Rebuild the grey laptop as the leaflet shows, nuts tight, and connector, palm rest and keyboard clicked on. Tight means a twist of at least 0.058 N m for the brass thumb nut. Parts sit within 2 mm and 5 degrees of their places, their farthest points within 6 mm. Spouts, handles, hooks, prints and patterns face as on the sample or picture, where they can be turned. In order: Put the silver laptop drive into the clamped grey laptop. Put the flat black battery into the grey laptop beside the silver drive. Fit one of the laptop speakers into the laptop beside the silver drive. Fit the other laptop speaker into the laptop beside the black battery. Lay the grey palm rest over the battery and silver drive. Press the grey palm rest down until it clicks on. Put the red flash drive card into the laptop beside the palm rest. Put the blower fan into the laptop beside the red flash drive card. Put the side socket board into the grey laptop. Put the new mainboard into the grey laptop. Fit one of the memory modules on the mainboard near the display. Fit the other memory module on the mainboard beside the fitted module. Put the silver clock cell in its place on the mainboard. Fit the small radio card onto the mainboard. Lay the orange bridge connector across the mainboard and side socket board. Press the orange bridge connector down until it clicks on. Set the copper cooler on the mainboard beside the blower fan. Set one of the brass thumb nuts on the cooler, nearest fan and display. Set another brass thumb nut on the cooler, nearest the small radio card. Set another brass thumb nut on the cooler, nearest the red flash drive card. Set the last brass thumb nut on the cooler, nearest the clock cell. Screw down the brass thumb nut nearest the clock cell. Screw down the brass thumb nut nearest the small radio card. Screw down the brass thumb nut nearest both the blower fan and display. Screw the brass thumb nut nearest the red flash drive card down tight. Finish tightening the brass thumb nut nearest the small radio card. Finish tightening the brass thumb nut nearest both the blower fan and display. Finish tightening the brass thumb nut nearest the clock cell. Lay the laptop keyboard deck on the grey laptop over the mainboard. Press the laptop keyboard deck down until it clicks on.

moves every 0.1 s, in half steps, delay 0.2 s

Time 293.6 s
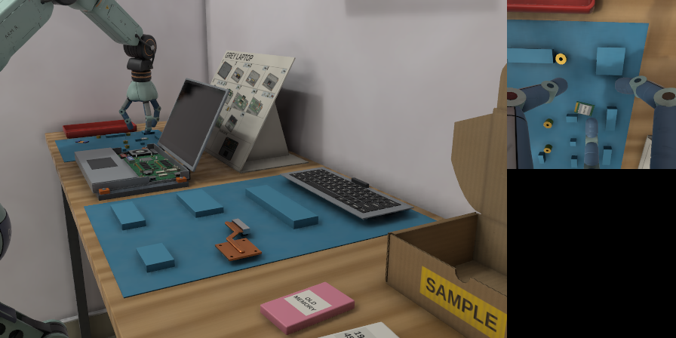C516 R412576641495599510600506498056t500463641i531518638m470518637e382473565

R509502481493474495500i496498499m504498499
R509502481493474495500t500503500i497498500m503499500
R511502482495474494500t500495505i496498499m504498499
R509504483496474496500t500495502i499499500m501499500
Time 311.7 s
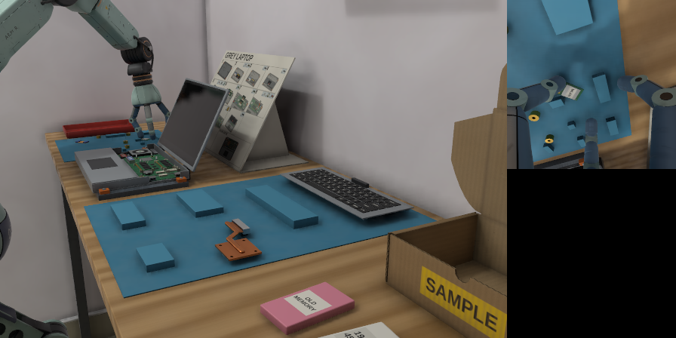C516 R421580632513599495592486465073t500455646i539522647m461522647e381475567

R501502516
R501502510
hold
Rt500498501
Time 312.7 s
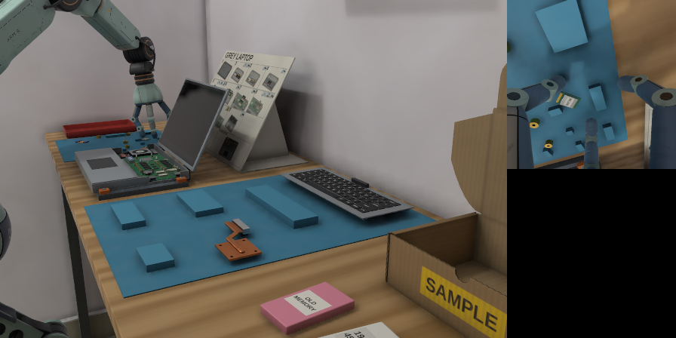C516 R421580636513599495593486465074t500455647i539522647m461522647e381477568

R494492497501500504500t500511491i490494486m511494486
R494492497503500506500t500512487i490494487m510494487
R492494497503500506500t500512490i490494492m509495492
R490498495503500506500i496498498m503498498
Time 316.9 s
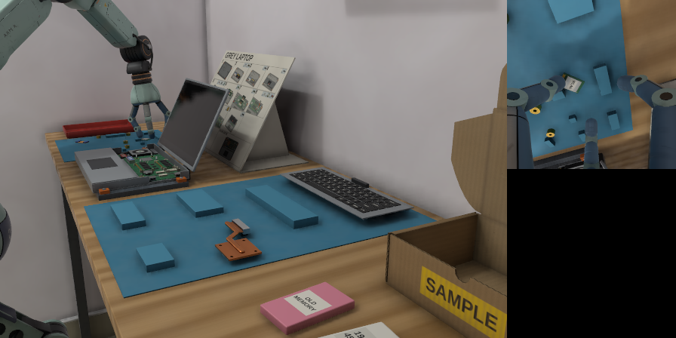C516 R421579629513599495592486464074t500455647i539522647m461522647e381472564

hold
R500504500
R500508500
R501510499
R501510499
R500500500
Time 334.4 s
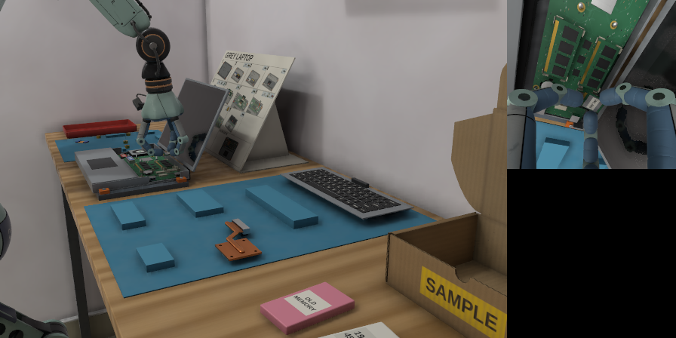C516 R451573532507600504594492532023t500480632i518509633m483509632e385449517

R502504496
hold
hold
R500504500501494499500
R499508499500486497500
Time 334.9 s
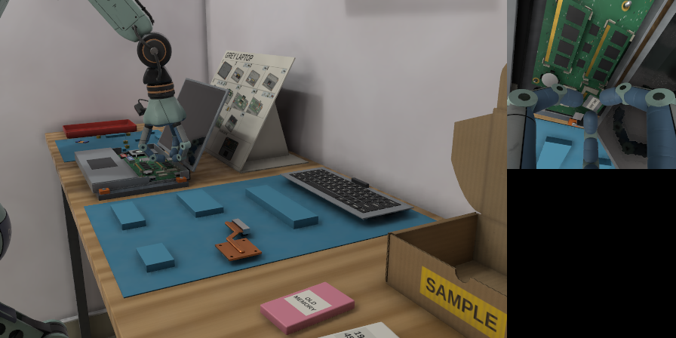C516 R451574530508600504594492532023t500480632i518509633m483509632e386450517

R500510497499484499500
R501512499500484500500
R501512499500490500500
R500510500
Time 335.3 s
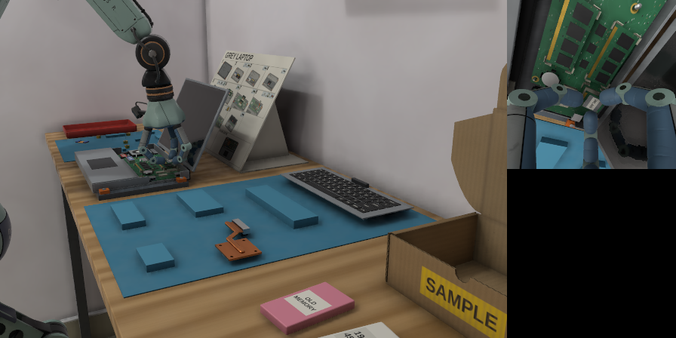C516 R451576530508600504591491541023t500480632i518509633m483509632e387451517

hold
hold
hold
R500502500
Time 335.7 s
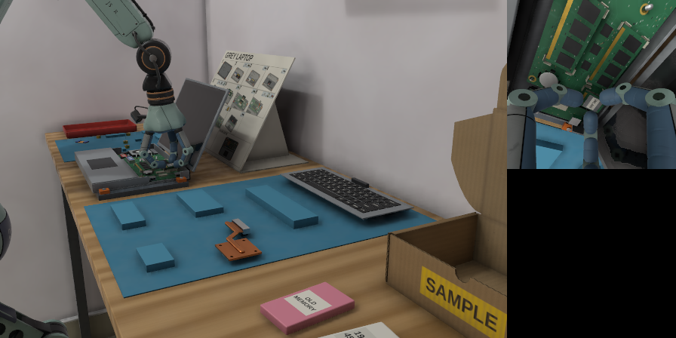C516 R451578530508600504590491543023t500480632i518509633m483509632e388451517

R500504500
R500504500
R500504500
R500506500
R500506500
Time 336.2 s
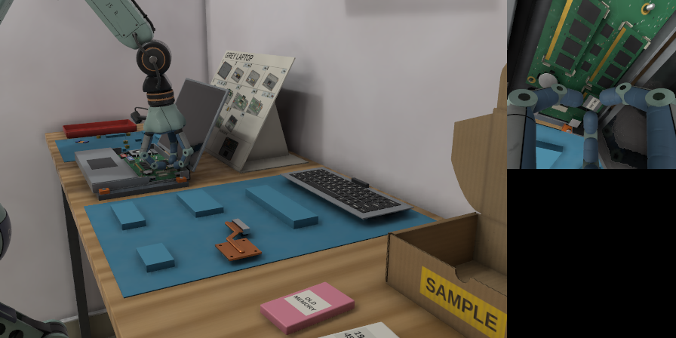C516 R451579530508600504590491543023t500480632i518509633m483509632e388451517

R500506500
R500500500
hold
hold
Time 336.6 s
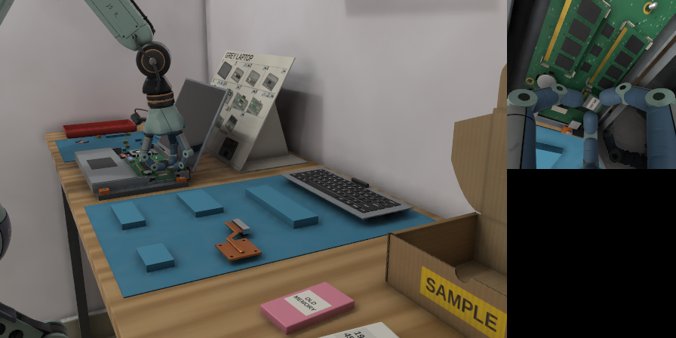C516 R451579530509600504590490543023t500480631i518509633m483509632e389452517

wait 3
Ri497500498
Rt500499501i499501499m501501500
Rt500497501i501502500m498502500
Ri502502500m497503500
Rt500497501i502502500
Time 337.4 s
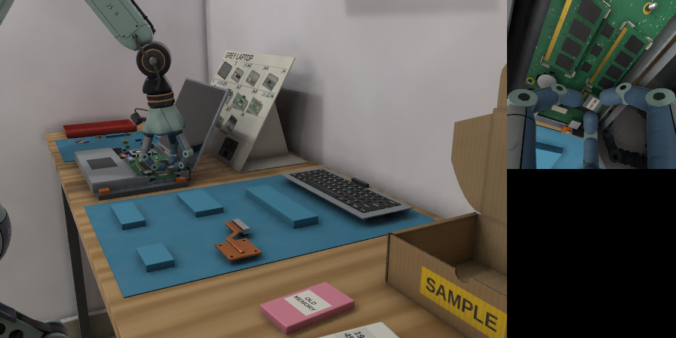C516 R451579530508600504590491543024t500480632i518509632m483509632e389452517

Rt500497501m498502501
R500498500
R500492500t500499500
R500488500t500501500
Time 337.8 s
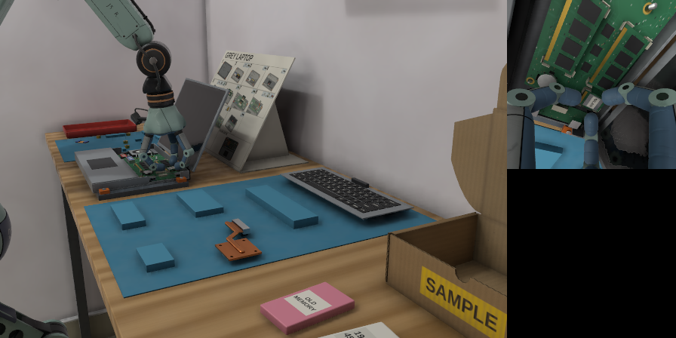C516 R451579530508600504590491543030t500477633i520511632m481511632e388451517

R500482500t500501500
R500482500
R500490500
hold
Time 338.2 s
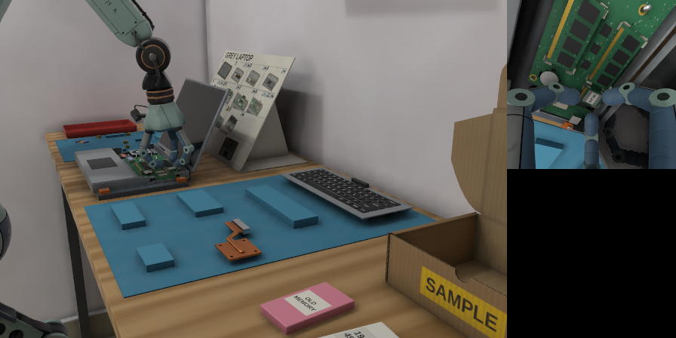C516 R451576530508600504590490543030t500477633i520512632m480512633e386450517

hold
hold
R499500501
R493500510500498500500
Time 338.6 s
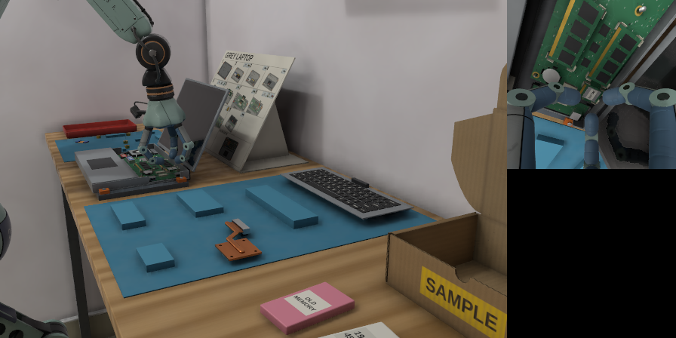C516 R451575530508600504590491543030t500477633i520512632m480512633e386450517

R484498521500494500500t500498500i502501500m498501500
R470496538499490501500
R455494555499488501500
R443494568499484501500
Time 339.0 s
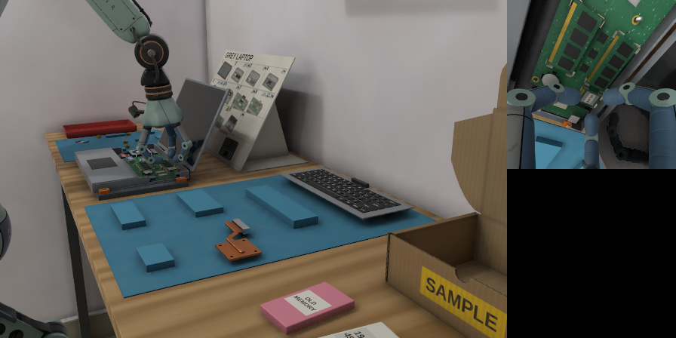C516 R449575533508600504588491546032t500476633i521512632m479512633e384449518

R436494578500480503500
R434496582500480503500
R434496582501480501500
R434498585501480501500
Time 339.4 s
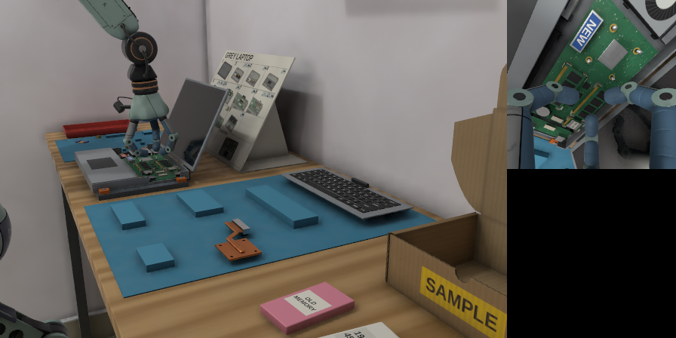C516 R436574549506600504582492557034t500475633i522513632m478513633e377447522

R433500583500480503500
R434500582499480501500
R434500585499478501500
R434500585500478503500
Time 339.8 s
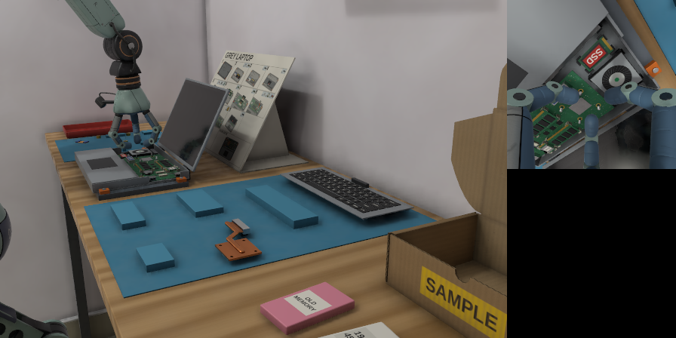C516 R421573567505600504572493569034t500475633i522513632m478513633e373446526

R433502583500480503500
R434500582500480503500
R434500585500480503500
R434502585501480501500
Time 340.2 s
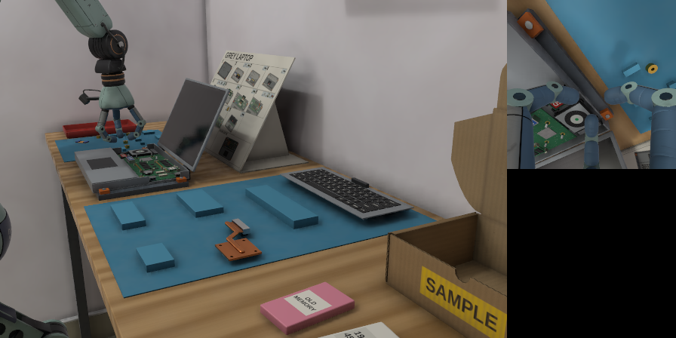C516 R406573586504600503560495580034t500475633i522513632m478513633e371448534

R435502584501480501500
R435504584500480503500
R434508582499480501500
R436512581499480501500
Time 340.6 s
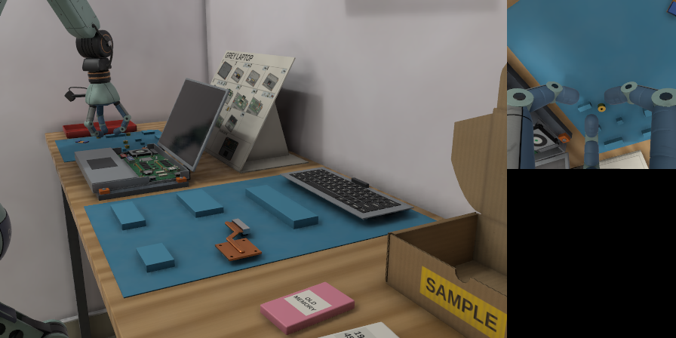C516 R391574605503600503547496588034t500475633i522513632m478513633e369451544

R439514578501480501500
R446516568501484501500
R456516556501488501500
R473514536501492501500
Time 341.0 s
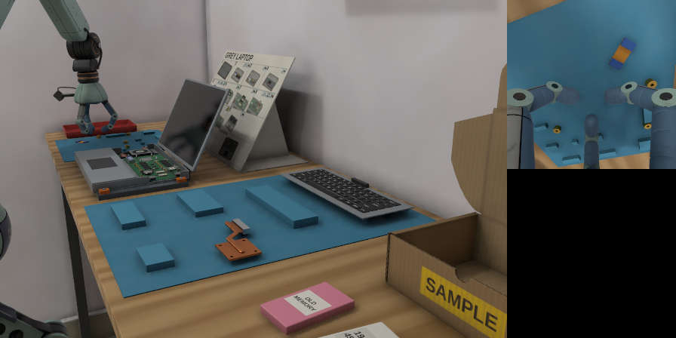C516 R377576622502600502534497594034t500475633i522513632m478513633e365458556

R485510519500494500500
hold
hold
hold
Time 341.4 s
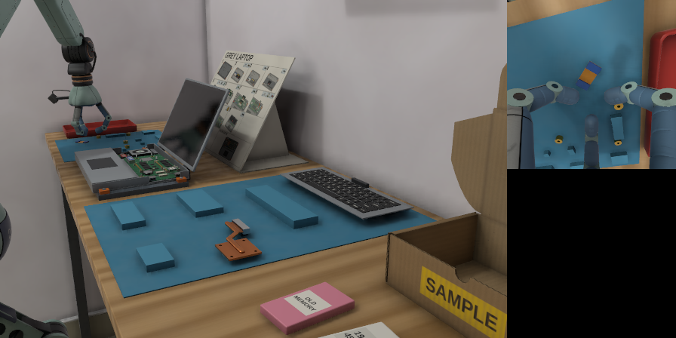C516 R372579629501600502528498596034t500475633i522513632m478513633e364461561

R500500500
hold
R494504500
R489506497501502501500
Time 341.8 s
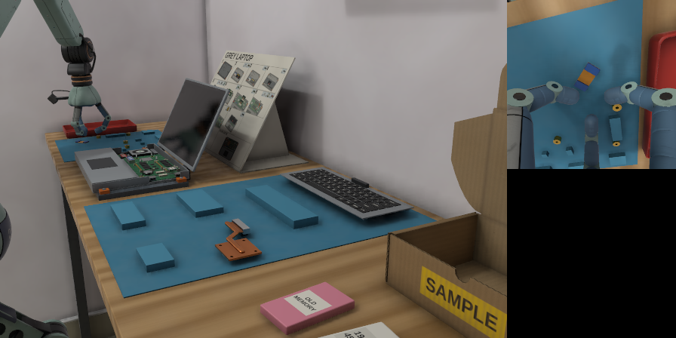C516 R372579629501600502528497596034t500475633i522513632m478513633e364460561

R485512495501504501500
R483516494500506500500
R485518495
R489516497500502500500
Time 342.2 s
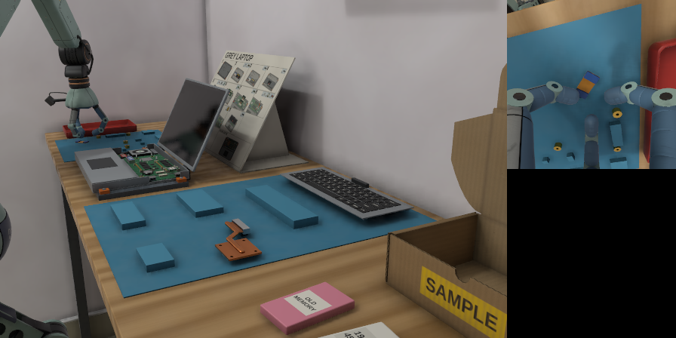C516 R369581628501600503531497595034t500475633i522513632m478513633e363461561

R494512500
R500508500
R500504500
hold
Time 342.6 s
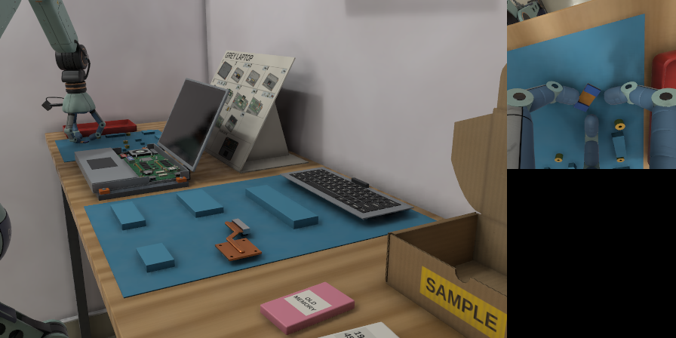C516 R367584628501600503532497595034t500475633i522513632m478513633e363462563

hold
R500502500
hold
R500502500
hold
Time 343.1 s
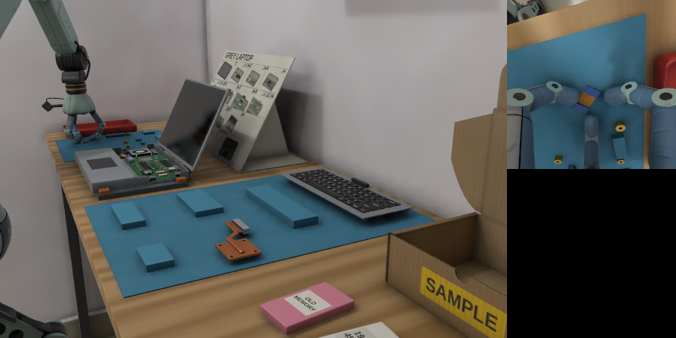C516 R367585628501600503532497595034t500475633i522513632m478513633e363462563

R500502500
R500502500
R500502500t500506500i496498500m505497500
hold
Ri496498500
Rt500503500i496497500m505497500
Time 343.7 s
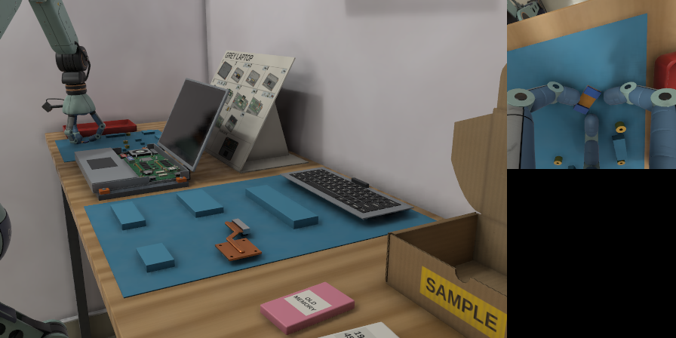C516 R367585628501600503532497595027t500479633i520511632m481511633e363462563

Ri496497500m505497500
Rt500498500i496497500m501499499
Ri495497500
Ri495497499m499500499
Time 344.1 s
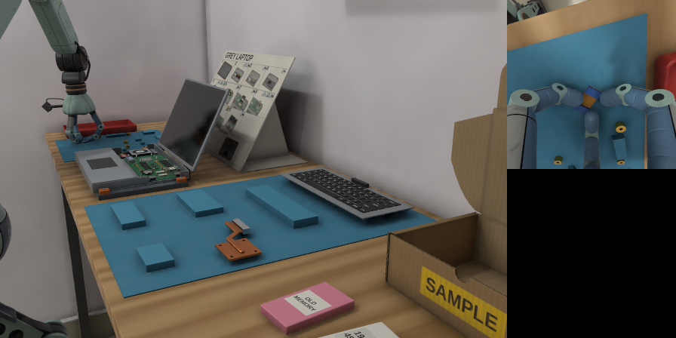C516 R367585628501600503532497595022t500480633i516510633m484510634e363462563

Rt500502499i498499498m502498499
hold
Ri501499499
hold
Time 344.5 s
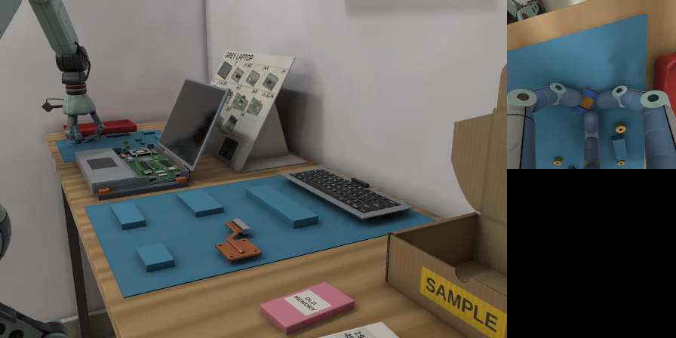C516 R367585628501600503532497595020t500479632i513509632m485509632e363462563

hold
R501498499
R503494497
R509486489500504500500
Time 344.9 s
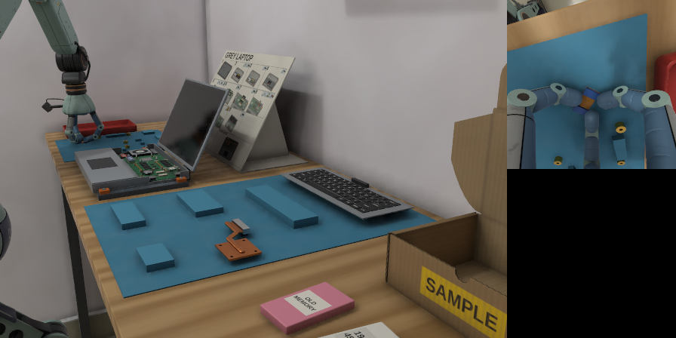C516 R367585628501600503532497595020t500479633i513509632m486509632e363462563

R517480477500506500500
R529470460500508500500
R541464447501512499500
R550464436503516500500
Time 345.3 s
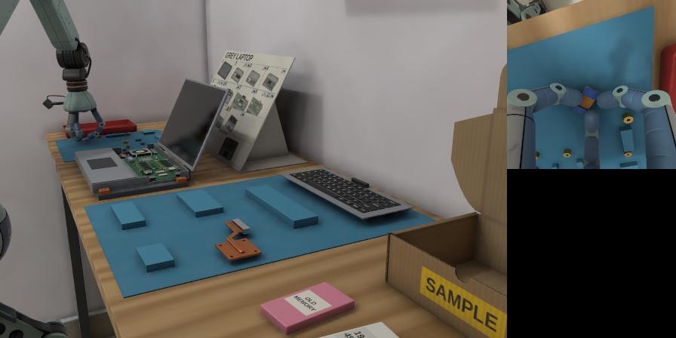C516 R371580623501600503536497593020t500479633i513509632m486509632e364458557

R557464426503518500500
R563470421501520499500
R562480419501518499500
R562490419501518499500
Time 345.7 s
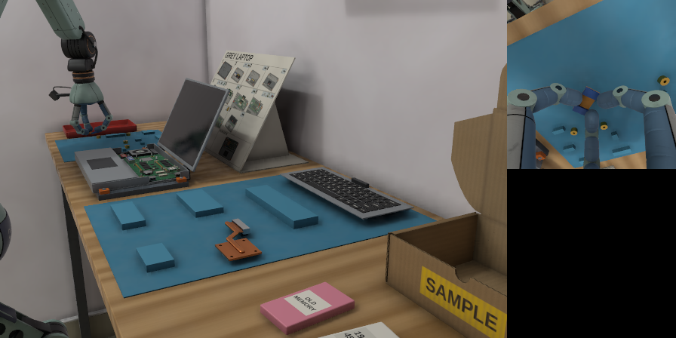C516 R383573607502600505548494588020t500479633i513509632m486509632e367450543

R563494418500518497500
R565498416499518499500
R563500418500518500500
R562502419501518499500
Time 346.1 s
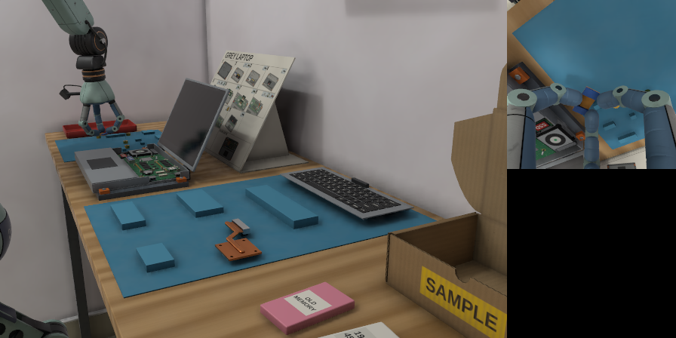C516 R397571589503600506559493580020t500479633i513509632m486509632e368446531

R562500419500518497500
R563500418500518497500
R563500418500518497500
R566500418500520497500
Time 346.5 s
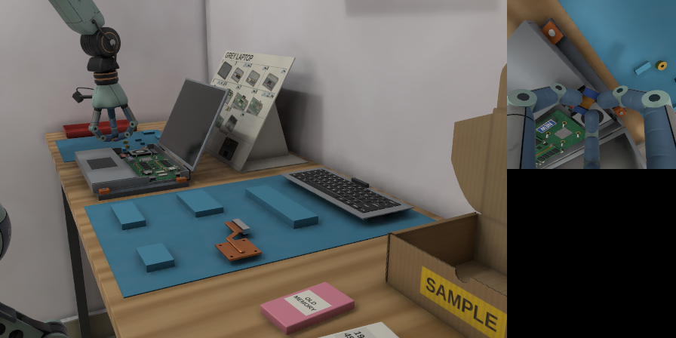C516 R411571571505600507570491571020t500479633i513509632m486509632e369444523

R565500416500520497500
R563500418500518497500
R563502418500518497500
R565504416500518497500
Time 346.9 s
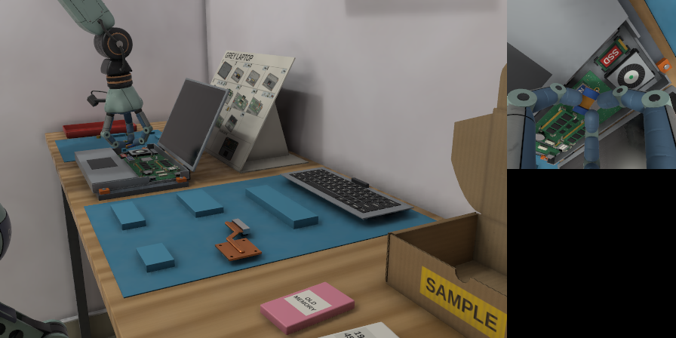C516 R425571553507599508579489561020t500479633i513509632m486509632e370443519

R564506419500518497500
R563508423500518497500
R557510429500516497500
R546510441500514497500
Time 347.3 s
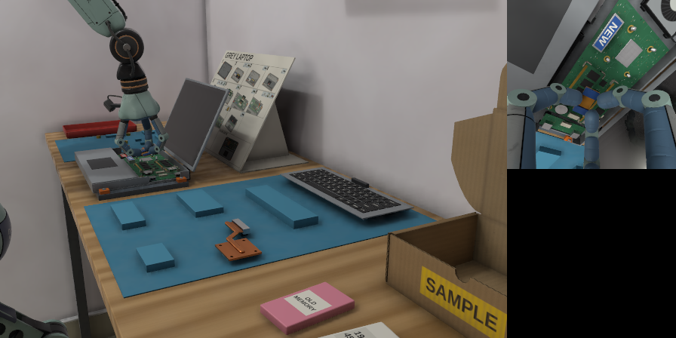C516 R439572534510599508586488549020t500479633i513509632m486509632e376445516

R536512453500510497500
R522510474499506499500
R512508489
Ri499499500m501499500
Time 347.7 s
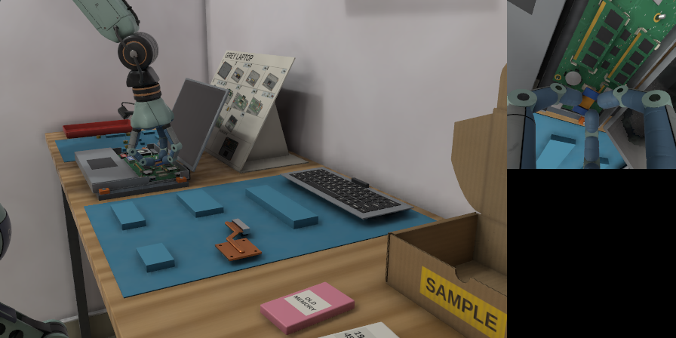C516 R447575524511599507590487542019t500480632i514508632m486508632e382447514

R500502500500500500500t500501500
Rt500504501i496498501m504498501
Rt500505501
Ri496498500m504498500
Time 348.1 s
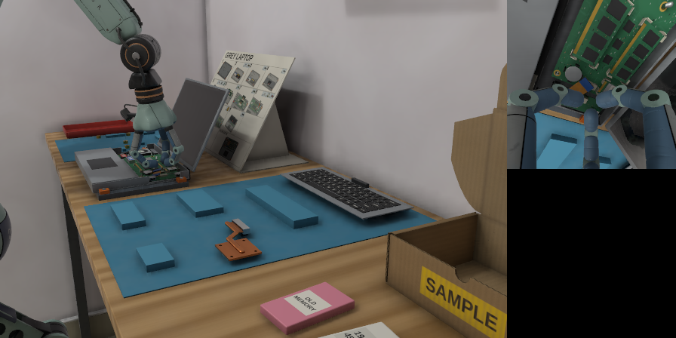C516 R448575524511599507590487542015t500482632i513507632m487507632e383448514

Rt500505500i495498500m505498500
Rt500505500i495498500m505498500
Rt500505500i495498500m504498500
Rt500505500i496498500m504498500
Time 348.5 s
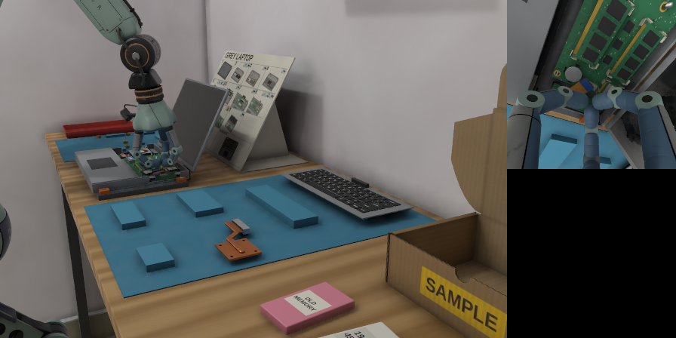C516 R448575524511599507590487542003t500489633i508504633m493504633e383448514

R500500500500502500500t500490500i511506499m489506499
R499500499499506501500t500483500i516509499m484509499
R497500500498514504500
R496500498497522506500
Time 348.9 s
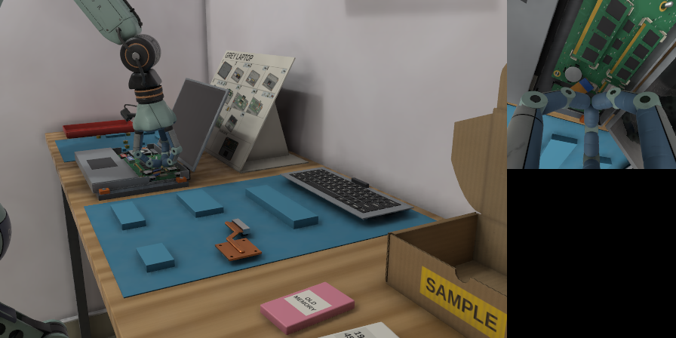C516 R448575523511599506591487540018t500482633i514508633m486508633e383448514

R493498498495528507500
R493498498495532510500
R493498498497532511500
R494500497497532508500
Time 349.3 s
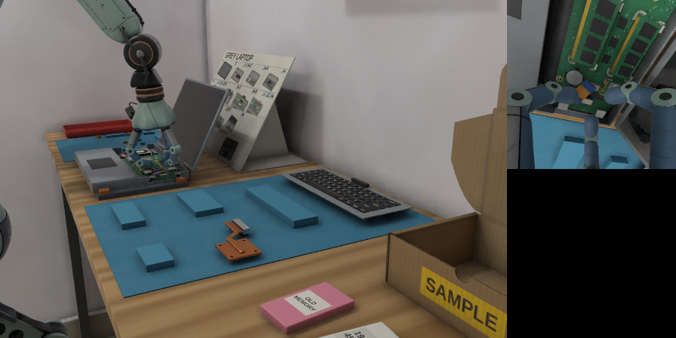C516 R446575523507600502597493521036t500474633i522513633m477513633e383448515

R496500498498526507500
R496500498500518506500
R499500499498512504500
hold
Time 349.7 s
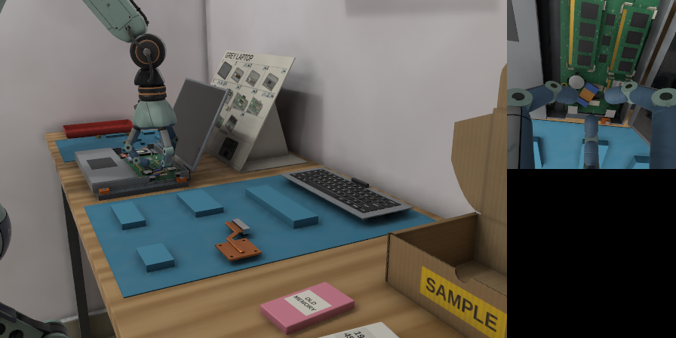C516 R445575523501600500600499502036t500474633i522513633m477513633e385449515

hold
R500500500502494496500t500497500i503502500m497502500
R501500499502488493500t500495500i504503500m496503500
R503502497500478489500
